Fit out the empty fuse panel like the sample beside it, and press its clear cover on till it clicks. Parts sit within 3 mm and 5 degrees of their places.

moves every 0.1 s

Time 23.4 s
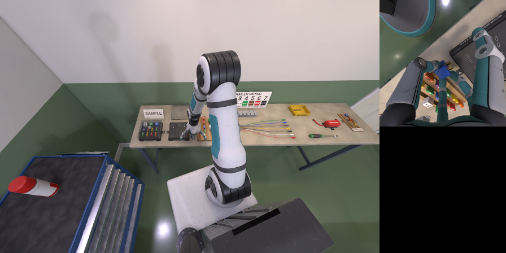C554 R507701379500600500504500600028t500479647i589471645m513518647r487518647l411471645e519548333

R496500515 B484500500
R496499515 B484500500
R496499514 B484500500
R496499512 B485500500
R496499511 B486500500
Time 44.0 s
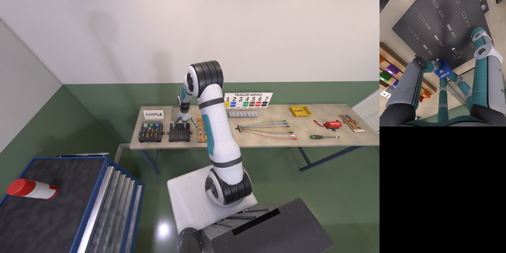C554 R492700405500600500500500600024t500480645i589471645m510517645r490517645l411471645e513560342

R504501499
R503503499m490471480r511470479
R501504499
R501504499
R501505499
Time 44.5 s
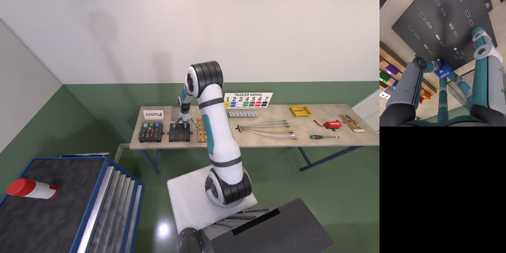C554 R493702405500600500499500600024t500480645i589471645m510517645r489517645l411471645e513560343

R501507499
R501508499
R501508499
R501510499t500534475m491472481r510471479
R501512499t500534474m484475480r517475479
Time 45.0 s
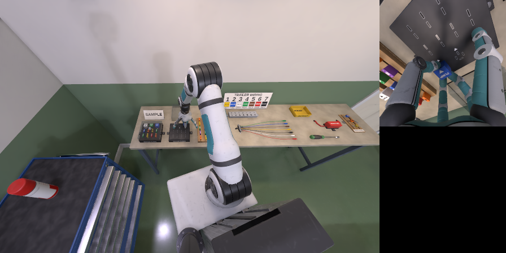C554 R493703406500600500499500600024t500479645i589471645m510516645r489516645l411471645e512562345

R501513499
R501512498
R501512499
R501512499
hold
hold
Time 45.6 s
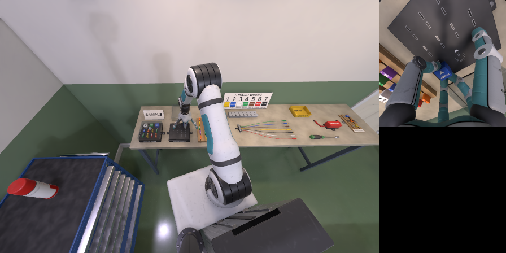C554 R493704406500600500499500600023t500481644i589471645m508518644r492517645l411471645e512562346

R501506499t500518490m492486492r508486492
R501500500t500499500m500499500r500499500
R501499500m501500500r499500500
R501498499
R502493498501501500500t500501499m500500499r500500499
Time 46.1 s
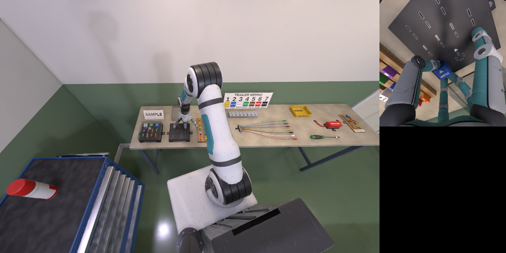C554 R493703405500600500499500600027t500478645i589471645m509519645r490519645l411471645e513562344

R503487498501503500500
R507481498500509500500
R512481497500516500500t500502499
R516488497500523500500t500500501i509497495m502501501r498501501l491497495
R519496497500527500500t500498502i515495492m504501502r496501502l487496492
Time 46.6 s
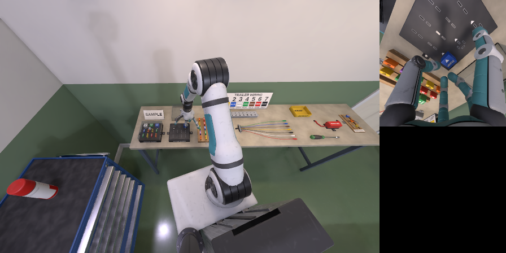C554 R498696404500600500528500596027t500479645i592470644m510519645r490519645l407470644e516556340

R520499497500529500500t500497502i516495491m505501502r495502502l487496492
R521500496500530500500t500497501i513496491m504501501l487496491
R521499496500531500500i508498494l488496491
R521499496500531500500l491497492
R521499496500530500500r499500500
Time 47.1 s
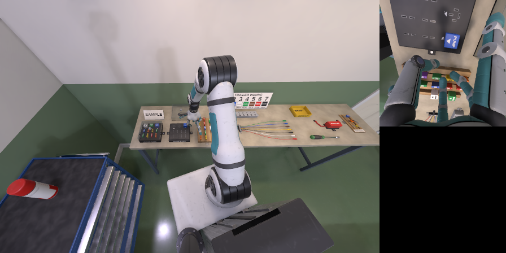C554 R509696402500600500576500566033t500475646i608465633m514520646r486520647l389464631e521554339

R521499496500530500500i504499496l498499498
R520500495500530500500i504499496
R520501496500530500500l497499498
R519506496500528500500l497499497
R518512496500526500500i501499499
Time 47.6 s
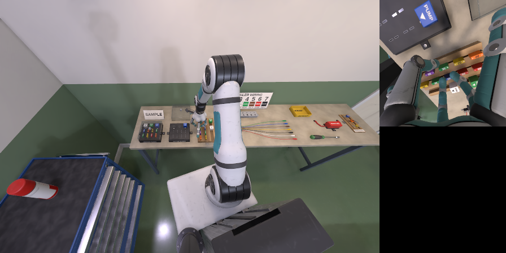C554 R519698400500600500599500516034t500475646i613464629m514520646r485520647l388463630e526553339

R513515497500519499500
R509514498500512499500
R504508499
R501502499500501500500
hold
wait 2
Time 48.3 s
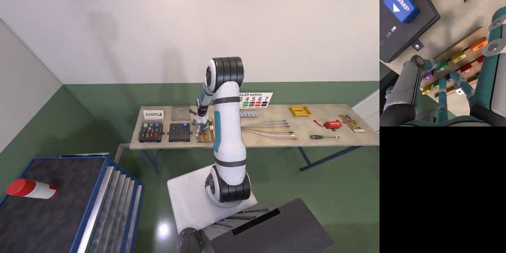C554 R522703400501600500600499500034t500475646i613463629m514520646r485520647l387463629e528556342

R501504499t500502500m499498500r502497500
R501508498501500501500t500504500m498496500r503496500
R500508498
R500506499t500504500m497496500r503496500
Rt500504500m497496500r503496500
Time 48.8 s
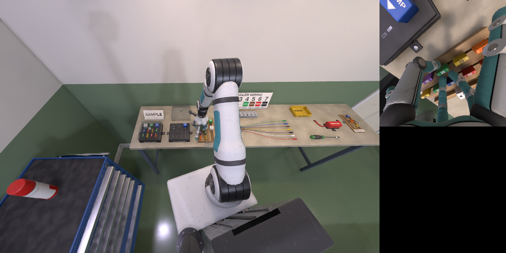C554 R522707399500600500600500500025t500479646i613463629m512517646r488517647l387463629e528558344

Rt500504500r503496500
Rt500504500m497496500r503496500
Rt500504500m497496500r503495500
Rt500504500m497496500r503495500
Rt500504501m497496500r503495500
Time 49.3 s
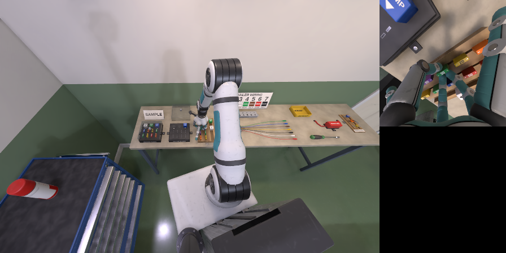C554 R522707399500600500600500500012t500485646i613463629m508511647r492511647l387463629e528558344

Rt500504501m497496500r504495500
Rt500501500m497496500
R501494499t500507496m496495497r505494496l501500501
R500488499t500521485i495502504m488485487r512484486l504502504
R495478497t500533473i494502505m482476476r518475475l506502505
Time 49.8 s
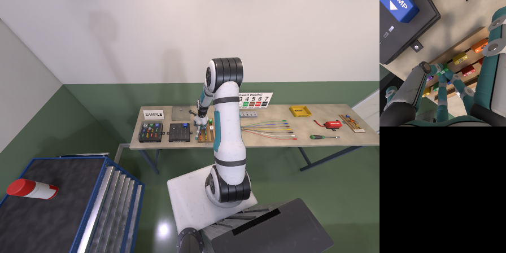C554 R522705399500600500600500500006t500488647i612463630m507508647r494507647l388463630e528557343

R489470495t500535470i494502505m481474474r520473472l506502505
R480471492i494502505m482475475l506502505
R472478489i494502505l506502505
R463488487t500533472i494502505l506502505
R458495484i494502504l506502504
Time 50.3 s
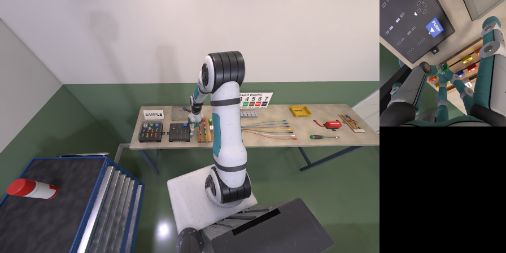C554 R509692395500600501600500500003t500489646i603466637m506507646r495507647l397467637e522549334

R455498483i494502504l506502504
R453499483i494502504
R453500482i493502504l505502503
R455500483
R459500484
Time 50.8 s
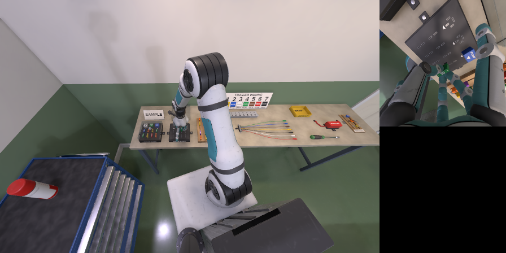C554 R484692386500600501600500500003t500489646i594469643m506507646r495507647l404469642e510549330

R464502486i496501502l503501502
R472509489
R481515492
R490516496
R496513498
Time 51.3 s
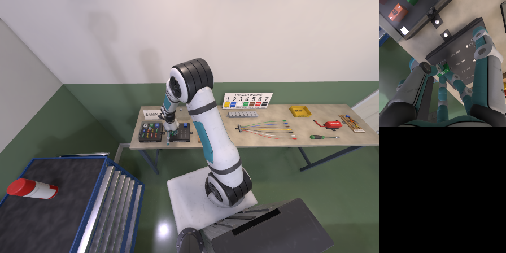C554 R470698382500600500600500500003t500489646i590470645m506507646r495507647l407470644e502553330

hold
R501501499
hold
hold
Ri499501500m483475476r519472472l499500499
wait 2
Rl502500500
hold
R502499500l503501501
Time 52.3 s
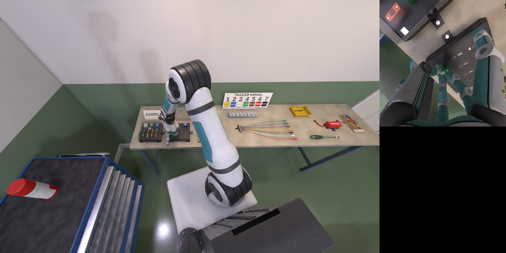C554 R469700381500600500600500500003t500489646i589471645m506507646r495507647l409470644e501554331

hold
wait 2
R502499499
R502499499500499500500
R502501499
R502503499500499500500
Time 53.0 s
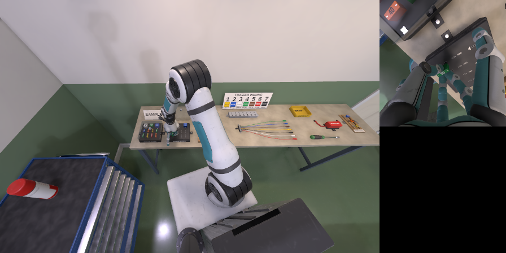C554 R470700381500600500600500501003t500489646i589471645m506507646r495507647l410471644e501554331

R502504499
R501504499
R501504499m484475477r519472471l501500501
R501505499
R501505500
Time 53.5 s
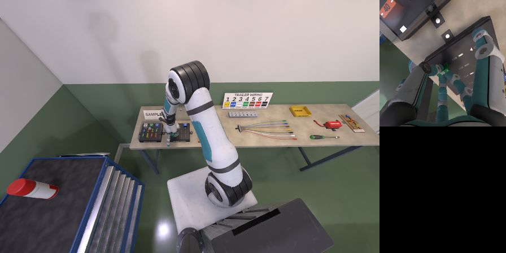C554 R470703381500600500600500502003t500489646i589471645m506507646r495507646l410471645e500555333

R501506500
R502507499
R502508499
R501508499
R501508499m481475475r519474474
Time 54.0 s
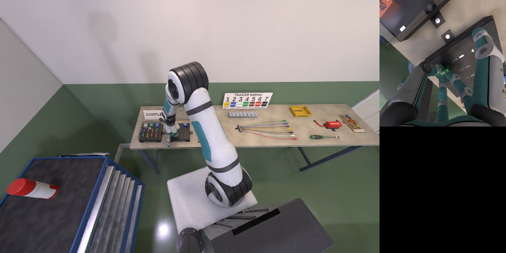C554 R470704382500600500600500502003t500489645i589471645m506507646r495507646l411471645e499557334

R502509499
hold
R502509499
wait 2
R502504499t500518488m490486489r511485489
R502500499t500501500m500499500r500499500
R502499499t500499500m500501500r500501500
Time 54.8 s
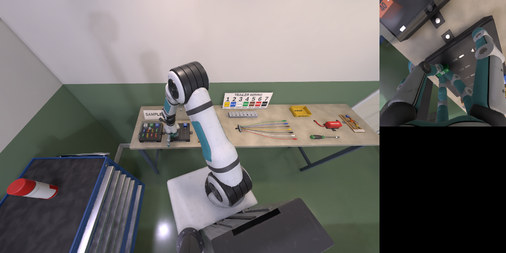C554 R470704381500600500600500502006t500488646i589471645m507508646r494508647l411471645e500556333

R502498499r500500499
R502494499t500500499m500500499r500500499
R503488499t500500499m500500499r500500499
R507482499t500497498i502499499m502503499r498503499l498499499
R514480499t500492499i511496494m505507500r495508500l488496493
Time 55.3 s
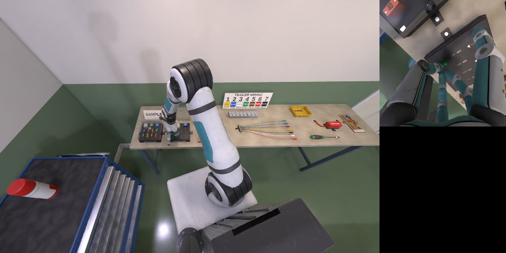C554 R472698381500600500600500502011t500485645i590471645m508510646r493509646l410471645e502553331

R523487499i516495491r495508500l487496492
R532495498500501500500t500496501i516495490m503506501l487496492
R541498498i514496490l488496491
R548499497500501500500i509497492l489496492
R551499496500501500500m501501500l492497493
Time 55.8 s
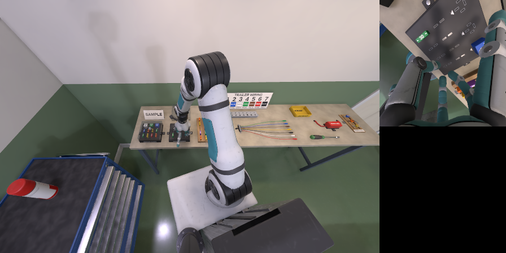C554 R492696380499600500600501500025t500479646i611464631m512517646r488517646l391464632e512548329

R552500496i502499498
R552499497500501500500l497499498
R552499497i502499498
R551500497500501499500i503499497
R548502497
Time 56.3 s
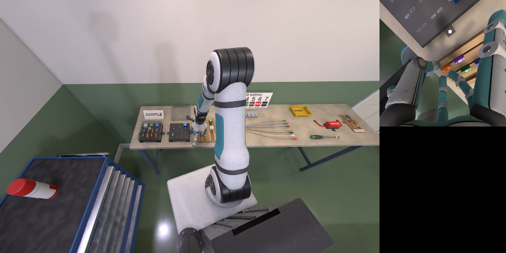C554 R519696378499600500600501499026t500479646i610464632m513517646r488517646l388463630e525544329

R541508497i503499497l499500499
R533514497500501499500
R522515498i503499497
R513512499
R506507499500500500500
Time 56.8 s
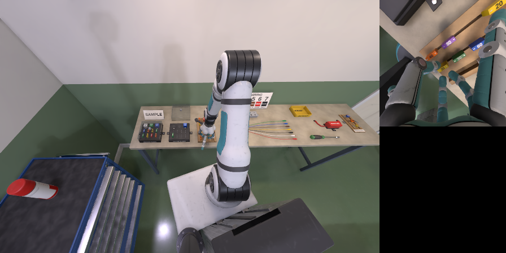C554 R532703377500600500600500498026t500479646i611464631m513517646r488517646l389464631e533548334

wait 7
R500500499
hold
hold
hold
R501503499500499500500t500502500i502500498m498498500r502498500
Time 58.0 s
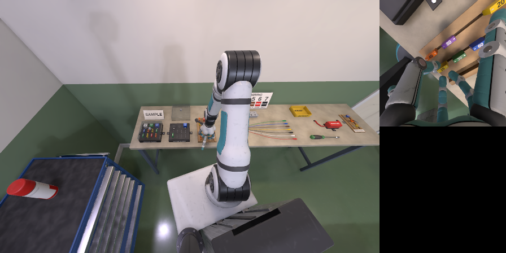C554 R532703377500600500600500498026t500479646i611464631m513517646r488517646l389464631e533548334

R500507499500497500500t500504500m497497500r503496500
R500508500m497497500
R500506500t500504500i502499498m497496500r503496500
Rt500504500m498496500r503496500
Rt500504500m498496500r503496500
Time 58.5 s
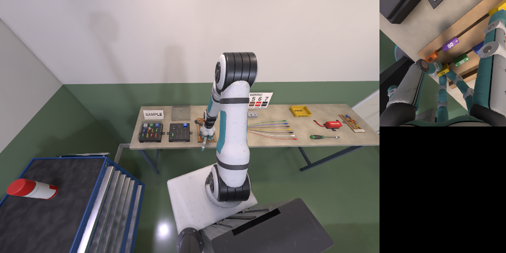C554 R532707377500600500600500500015t500484646i611464631m509513647r491512647l389464631e533550337

R501499499t500504501m497496500r503496500
Rt500504501m497496500r503495500
R501494499m497496500r503495500
R500488499t500501499m499498499r501498499
R495478500t500516490i499500500m492489492r509489491l500500499
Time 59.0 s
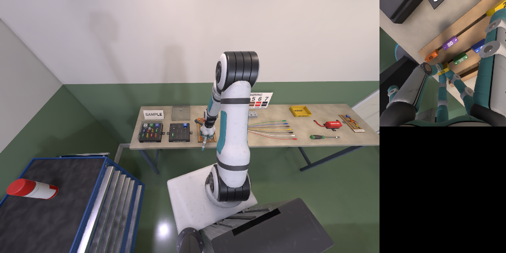C554 R532704377500600500600500500008t500487648i612464630m508510648r493509648l389464631e533549335

R488470500t500528478i497501503m485480481r516479480l503501502
R480471500t500536468i494502505m480474473r520473472l505502505
R471478501t500534470i494502505m481475475l505502504
R462488502i494502505l504501503
R456495502i494502505l504501503
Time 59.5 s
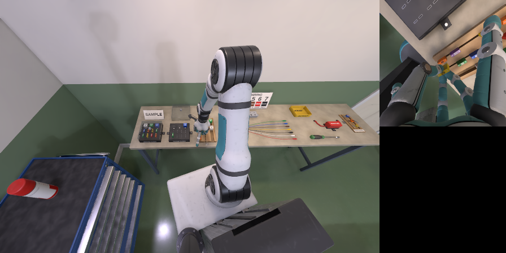C554 R519692378500600500600500500004t500490646i604466637m506508646r495508646l396467637e527542326

R452498503l506502504
R451499503
R451500502
R452500502l503501502
R457500502r518473473l504501502
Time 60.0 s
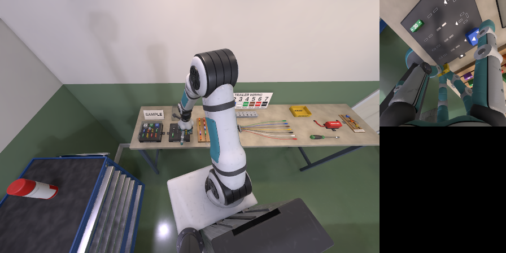C554 R492692380501600500600499500004t500490646i600468640m506508646r495508646l402468641e514545327

R463502502
R471509502
R480516501t500533472l503501501
R489516500
R496512500l503501501
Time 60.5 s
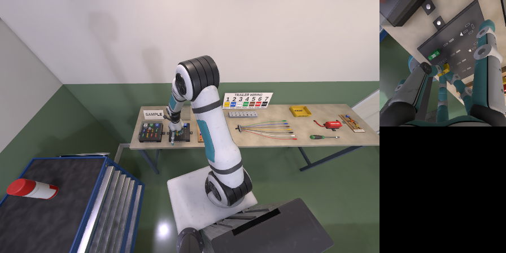C554 R478698381500600500600500500004t500490646i600468640m506508646r495508646l408470644e505551331

R500506499l503501501
hold
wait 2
R501499500
hold
hold
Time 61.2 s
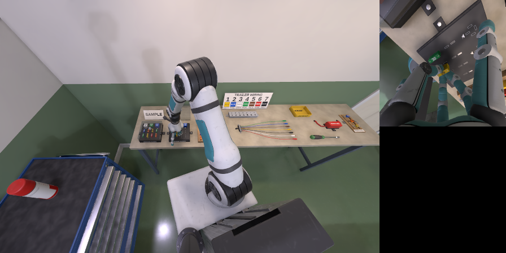C554 R477700381500600500600500500004t500490646i600468640m506508646r495508646l411471645e505552332

hold
hold
hold
R502499500
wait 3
R501499499
R502499498500499500500
R502501498
R501503499t500532472r518472472
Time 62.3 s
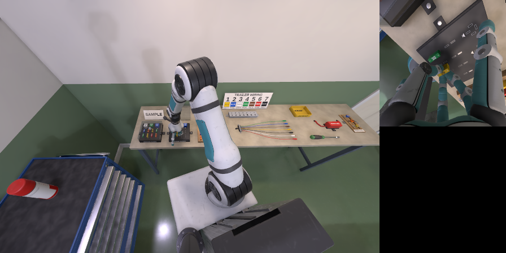C554 R478700381500600500600500501004t500490646i600468640m506508646r495508646l411471645e505552332

R501504499
R501504499
R501504499
R502505500
R502507499
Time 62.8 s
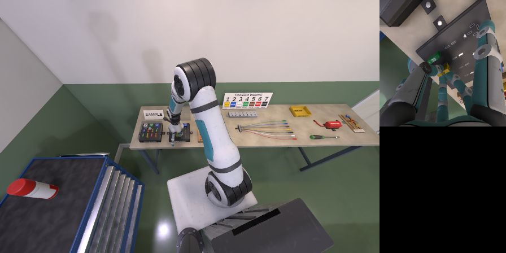C554 R478702381500600500600500501004t500490645i600468640m506508646r495508646l411471645e504554333

R501508499
R501508499
R502509499
R502511499t500533472r518474474
R502512499
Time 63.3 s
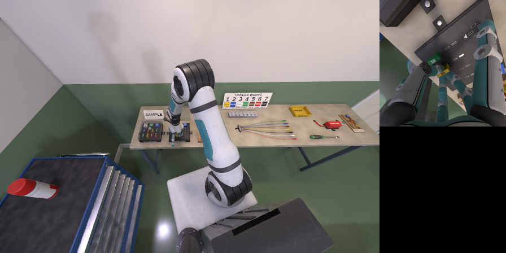C554 R477704382500600500600500501003t500490645i600468640m506508645r495508646l411471645e503555335

R502510499
hold
hold
R502504499t500518488m490486489r510485489
R502500499t500501500m500499500r500499500
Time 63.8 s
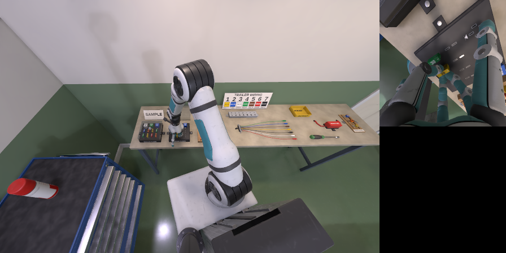C554 R477704382500600500600500501004t500490645i600468640m506508646r495508646l411471645e503555334

R502499499t500499500m500501500r500501500
R502498499
R502494499t500500499m500500499r500500499
R503488499t500500499i501500499m500500499r500501499l498499499
R507482502t500496498m502503499r497504499l497499499
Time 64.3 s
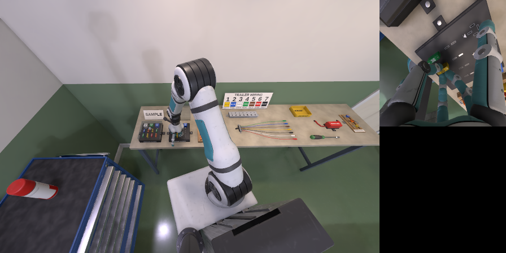C554 R478701381500600500600500501009t500487646i600468640m508510646r493510646l411471645e505553332

R512481505t500491499i507498494m504506500r495507500l487496493
R521487510t500492501i510497492m504506501l484495490
R528494515i510497492m503505501r496505501l485495490
R536499520500501500500i507497494m502503501l489496491
R542500522i504498496l492497494
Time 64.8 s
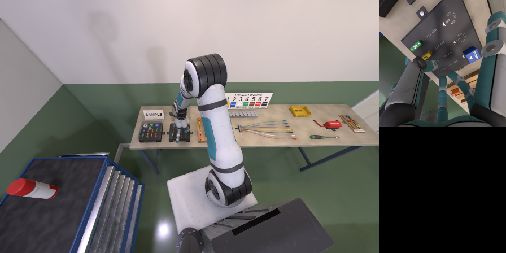C554 R490696388500600500600500501025t500479646i610465632m512516646r488517646l393465634e512550333

R545499523i503499497l494498495
R545499524501501499500
R545499524
R545499524500501500500l498500498
R544500523500501500500
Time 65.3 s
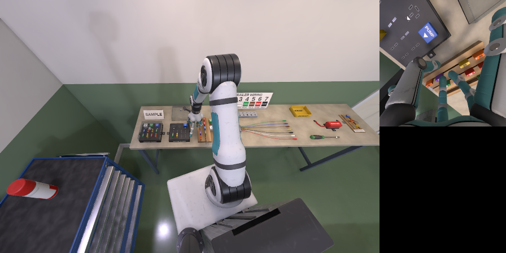C554 R514696401500600500600500499026t500479646i613463629m512517647r488517647l390464631e524553339

R542501522
R535508519501501499500l497499497
R528514514
R519515509500501500500
R511512505
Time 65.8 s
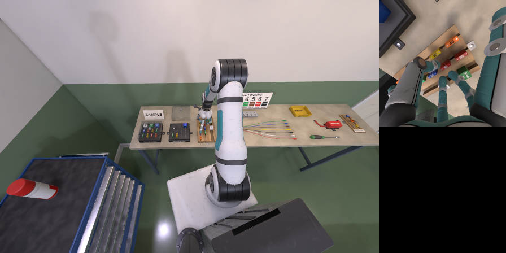C554 R531701410500600500600500497026t500479646i613463629m512517647r488517647l389464631e532559345

R505506502
hold
R500499499
hold
hold
hold
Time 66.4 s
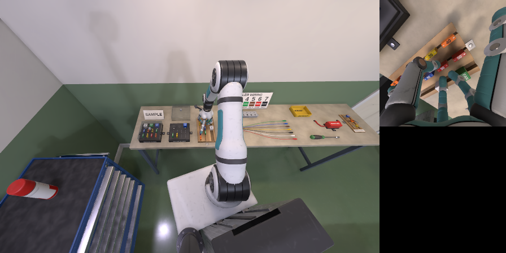C554 R532703410500600500600500497026t500479646i613463629m512517647r488517647l389464631e533561346

hold
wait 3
R499504500500498500500t500503500m498497500r502497500l499499498
R499508500500497500500t500505500m497496500r503496500
R500508500m497496500r503496500
R500506500501499500500t500505500m497496500r503495500
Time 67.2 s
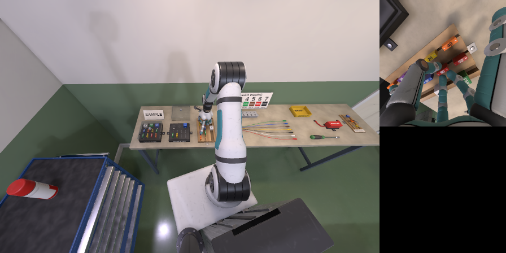C554 R532706411500600500600500500018t500483647i613463629m510513647r490514647l391464633e533562348

Rt500505500m497496500r503495500
Rt500505500m497496500r503495500l496499496
R501499499t500505500m497495500r504495500
R501499499t500505500m497495500r504495500
R501494499t500506496i500500501m496494496r504494496
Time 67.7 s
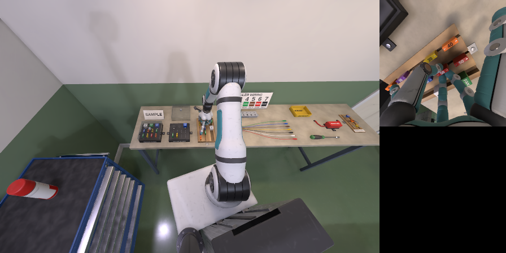C554 R532706411500600501600500500008t500488648i613463629m507510648r493509649l391465633e533563348

R499488499t500520485i496501503m488484486r512484486l498500499
R495478496t500531473i494502505m482476476r518475475l501501501
R491470492t500534470i492503507m481474474r519474473l504501504
R483471488i494502505l506502505
R475478483t500532472i496501503m482475475l506502505
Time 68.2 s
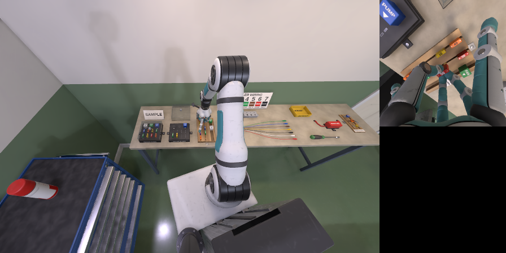C554 R526694407500600501600500500004t500490645i602467638m506508646r494508646l395466636e531555341

R468488478l506502504
R463495475i498500501l504501503
R459499473
R458499472l504501502
R459499472l501500501
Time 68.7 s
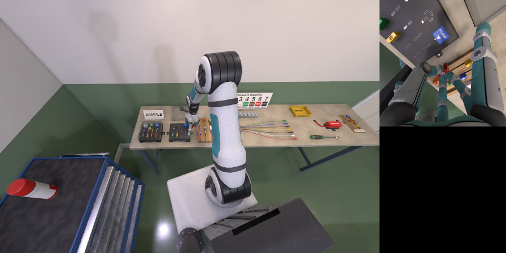C554 R505692394501600501600499500004t500490645i596468642m506508646r494508646l402468641e521549334

R460499473
R463500475l502501501
R468502478r518474474l502501501
R476509483
R483516488l502501501
